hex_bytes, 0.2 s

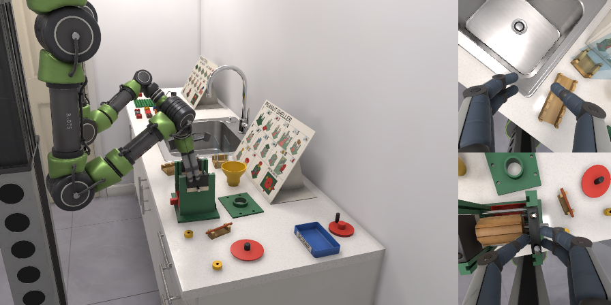R -101 555 1107, 22 97 -4, 24 -9 -97, 16, tips 0 -16 145, 12 17 146, -12 17 147. L -221 558 1576, 30 91 29, 79 -7 -60, 52, tips 0 35 145, 12 -34 147, -12 -34 147. Base. Camera 709, 1 39 92, 100 -3 0

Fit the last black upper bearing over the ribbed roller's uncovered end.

83F8006F87FD8D7729DA88007EF7FE800800800800814803800800800800800800973800800800800800800800800800800800800
